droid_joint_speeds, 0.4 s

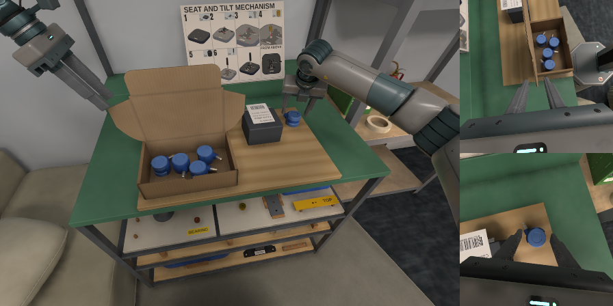R joints 77 36 -71 84 -122 88 59, 787 -279 77, 38 -11 -92, -27 -96 0, 72. L joints 108 57 -93 95 -62 83 -43, 618 291 251, 6 -42 -91, -99 -14 0, 39. Torso joints 618. Base. Camera 136 -3 548, 69 -3 -73, -5 -100 0

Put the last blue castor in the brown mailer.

[-0.01, 0.00, 0.00, -0.01, -0.01, -0.02, -0.01, 0.44, 0.00, 0.00, 0.00, 0.00, 0.00, 0.00, 0.00, 0.70, 0.000, 0.000, 0.000, 0.000]
